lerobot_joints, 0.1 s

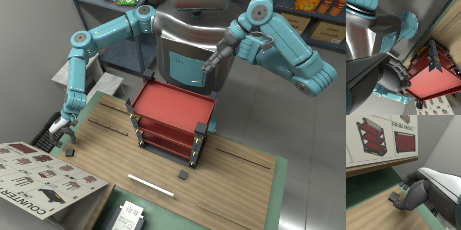R joints 91 46 -89 77 46 -66 110, 686 -361 934, 35 23 -91, 51 -86 -3, 43, tips 15 18 124, 24 76 126, 6 76 126. L joints 121 49 -49 127 -57 93 86, 341 132 1260, 79 -41 -46, 58 27 77, 16, tips 15 -31 125, 24 -62 125, 6 -62 125. Torso joints 276. Base. Camera 834 218 1785, -46 -20 -86, -39 92 -1
{"right_j1.pos": 90.5, "right_j2.pos": 46.3, "right_j3.pos": -89.5, "right_j4.pos": 76.7, "right_j5.pos": 45.9, "right_j6.pos": -65.6, "right_j7.pos": 110.0, "right_grip.pos": 45, "right_thumb_x.pos": 14.7, "right_thumb_y.pos": 17.9, "right_thumb_z.pos": 124.4, "right_index_x.pos": 24.3, "right_index_y.pos": 75.9, "right_index_z.pos": 125.7, "right_middle_x.pos": 6.2, "right_middle_y.pos": 76.0, "right_middle_z.pos": 125.5, "left_j1.pos": 121.3, "left_j2.pos": 49.0, "left_j3.pos": -49.1, "left_j4.pos": 126.7, "left_j5.pos": -57.3, "left_j6.pos": 92.5, "left_j7.pos": 86.4, "left_grip.pos": 17, "left_thumb_x.pos": 14.7, "left_thumb_y.pos": -30.8, "left_thumb_z.pos": 124.5, "left_index_x.pos": 23.6, "left_index_y.pos": -61.7, "left_index_z.pos": 125.0, "left_middle_x.pos": 6.0, "left_middle_y.pos": -62.5, "left_middle_z.pos": 125.4, "t1.pos": 276.2, "forward.pos": 0.0, "left.pos": 0.0, "turn_left.pos": 0.0}

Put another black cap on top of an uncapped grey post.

{"right_j1.pos": 87.3, "right_j2.pos": 44.6, "right_j3.pos": -89.7, "right_j4.pos": 72.9, "right_j5.pos": 42.3, "right_j6.pos": -63.3, "right_j7.pos": 113.3, "right_grip.pos": 45, "right_thumb_x.pos": 14.8, "right_thumb_y.pos": 17.7, "right_thumb_z.pos": 124.4, "right_index_x.pos": 24.3, "right_index_y.pos": 76.0, "right_index_z.pos": 125.6, "right_middle_x.pos": 6.1, "right_middle_y.pos": 75.9, "right_middle_z.pos": 125.5, "left_j1.pos": 121.3, "left_j2.pos": 49.0, "left_j3.pos": -49.1, "left_j4.pos": 126.7, "left_j5.pos": -57.2, "left_j6.pos": 92.5, "left_j7.pos": 86.4, "left_grip.pos": 17, "left_thumb_x.pos": 14.8, "left_thumb_y.pos": -30.2, "left_thumb_z.pos": 123.8, "left_index_x.pos": 23.6, "left_index_y.pos": -61.8, "left_index_z.pos": 125.0, "left_middle_x.pos": 6.0, "left_middle_y.pos": -62.6, "left_middle_z.pos": 125.3, "t1.pos": 276.2, "forward.pos": 0.0, "left.pos": 0.0, "turn_left.pos": 0.0}
